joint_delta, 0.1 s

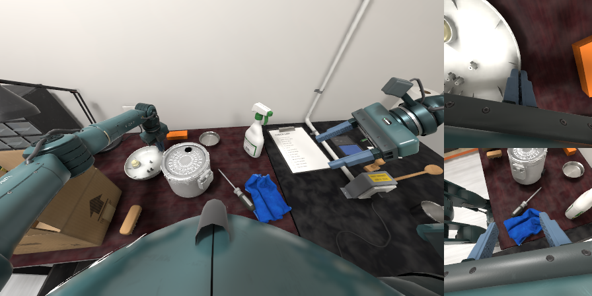R joints 62 97 -57 124 -46 67 -67, 334 -268 315, 11 71 -70, 99 -8 7, 69. L joints 70 23 -82 40 -103 76 70, 611 272 45, 0 2 -100, 80 -60 -1, 2. Torso joints 402. Base. Head -2 47. Camera 109 -3 579, 68 -3 -74, -4 -100 0

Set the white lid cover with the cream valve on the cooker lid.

R513469518513484503460495 L524523503547504534521498 B500500500
